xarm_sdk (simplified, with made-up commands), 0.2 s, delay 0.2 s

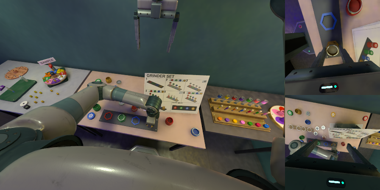R 564 39 1279, 0 0 -100, 0 -100 0, 128. L 365 -1 845, 0 0 -100, 100 -2 0, 55. Base. Head 10 55. Camera 127 13 1517, 56 10 -82, 17 -98 0
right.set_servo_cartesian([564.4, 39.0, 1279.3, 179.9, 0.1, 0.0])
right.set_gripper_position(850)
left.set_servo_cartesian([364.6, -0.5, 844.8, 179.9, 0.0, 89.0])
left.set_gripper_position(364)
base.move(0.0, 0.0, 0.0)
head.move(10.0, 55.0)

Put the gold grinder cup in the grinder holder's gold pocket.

left.set_servo_cartesian([365.5, 0.5, 835.1, 179.9, 0.0, 89.0])
left.set_gripper_position(299)
base.move(0.0, -0.1, 0.0)
